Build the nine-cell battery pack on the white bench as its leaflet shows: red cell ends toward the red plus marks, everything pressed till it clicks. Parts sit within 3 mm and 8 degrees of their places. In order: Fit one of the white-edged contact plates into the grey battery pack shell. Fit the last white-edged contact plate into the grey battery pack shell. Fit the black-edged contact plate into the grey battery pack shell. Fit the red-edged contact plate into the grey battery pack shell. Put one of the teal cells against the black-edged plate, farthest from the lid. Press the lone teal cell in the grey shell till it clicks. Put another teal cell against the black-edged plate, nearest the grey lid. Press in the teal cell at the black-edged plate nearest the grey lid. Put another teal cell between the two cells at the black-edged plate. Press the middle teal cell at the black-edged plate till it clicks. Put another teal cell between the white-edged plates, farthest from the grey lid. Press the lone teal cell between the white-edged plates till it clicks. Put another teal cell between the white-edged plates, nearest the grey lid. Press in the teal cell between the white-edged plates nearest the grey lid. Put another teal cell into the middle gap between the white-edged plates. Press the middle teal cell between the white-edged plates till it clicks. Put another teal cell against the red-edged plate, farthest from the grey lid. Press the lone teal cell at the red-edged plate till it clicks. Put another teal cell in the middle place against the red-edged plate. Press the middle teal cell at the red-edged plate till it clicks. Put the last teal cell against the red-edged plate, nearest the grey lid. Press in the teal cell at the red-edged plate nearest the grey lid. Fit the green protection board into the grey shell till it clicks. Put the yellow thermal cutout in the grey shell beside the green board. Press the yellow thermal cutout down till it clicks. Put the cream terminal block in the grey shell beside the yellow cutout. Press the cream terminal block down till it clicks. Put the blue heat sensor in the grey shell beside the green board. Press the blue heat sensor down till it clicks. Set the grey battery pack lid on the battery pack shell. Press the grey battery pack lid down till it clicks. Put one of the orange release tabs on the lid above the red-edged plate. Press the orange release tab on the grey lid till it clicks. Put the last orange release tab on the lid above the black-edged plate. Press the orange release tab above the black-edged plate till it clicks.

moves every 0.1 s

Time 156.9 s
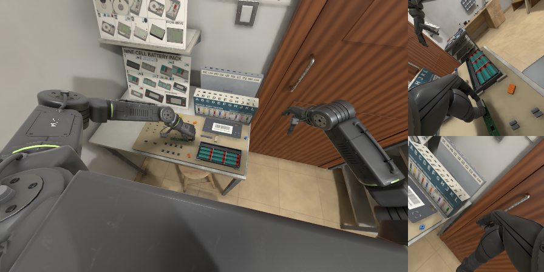C560 R587619333500600500508500600081t513490603i518589604m503589605r489590602l476588586e613589240 L484657334500600500401500516005t513473605i513449606m505462552r492465548l482465543e408570311 E512560

L600498479501506500500e578505533
L596499479501506500500e580506526
L589499481501506499500e576508517
L569505484e562512508
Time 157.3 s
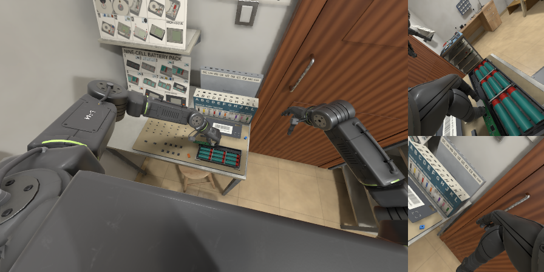C560 R587620333500600500508500600081t513490603i518589604m503589605r489590602l476588586e612589240 L514657327499600500403499523005t513473605i513449606m505462552r492465548l482465543e432572320 E512560

L547509489500503499500
L525510493
hold
hold
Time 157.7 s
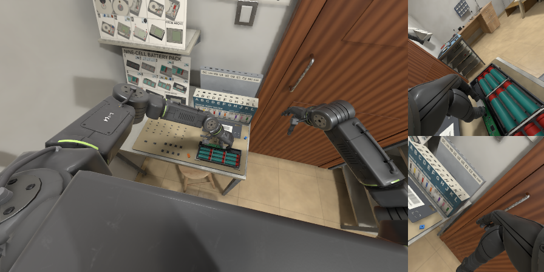C560 R587620333500600500508500600081t513490603i518589604m503589605r489590602l476588586e612589240 L526660325500600500403500525005t513473605i513449606m505462552r492465548l482465543e443575320 E512560

hold
hold
L500501500499500499500
L500504501497501499500
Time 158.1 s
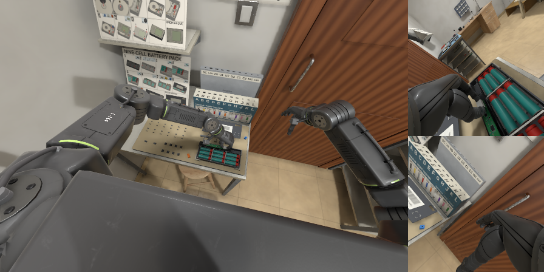C560 R587620333500600500508500600081t513490603i518589604m503589605r489590602l476588586e612589240 L526660325500600500403500525005t513473605i513449606m505462552r492465548l482465543e443576320 E512560

L500508500
L499511500
L499512499499500500500
L499510499
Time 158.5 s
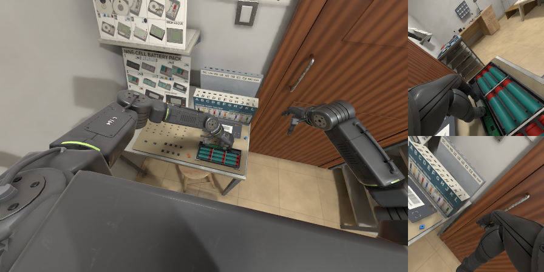C560 R587620333500600500508500600081t513490603i518589604m503589605r489590602l476588586e612589240 L526663325500600497403501526005t513473605i513449606m505462552r492465548l482465543e444580318 E512560

L499507499
hold
hold
hold
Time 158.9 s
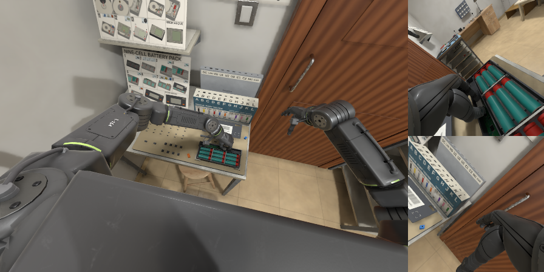C560 R587620333500600500508500600081t513490603i518589604m503589605r489590602l476588586e612589240 L526665325500600497403501526005t513473605i513449606m505462552r492465548l482465543e444581317 E512560

L499501499
L499503499
L499504499
L499505499
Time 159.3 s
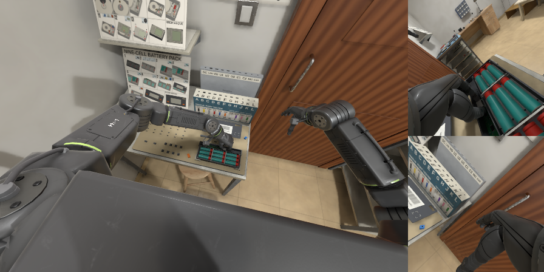C560 R587620333500600500508500600081t513490603i518589604m503589605r489590602l476588586e612589240 L526666325500600497403501526005t513473605i513449606m505462552r492465548l482465543e444582317 E512560

hold
hold
hold
hold
Lt500496499i501505499
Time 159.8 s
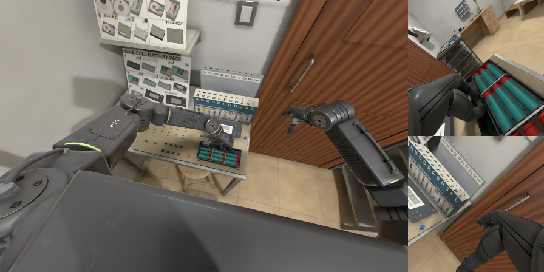C560 R587620333500600500508500600081t513490603i518589604m503589605r489590602l476588586e612589241 L526666325500600497403501526006t513474604i513448606m505462552r492465548l482465543e445582317 E512560

Lt499500500i500501500
Lt500501500i500499500
Lt500502500i500498500
Lt500503500
Lt500504501i500497500
Lt499506501i499495500
Lt500507501i499494500
Lt499508501i498493500
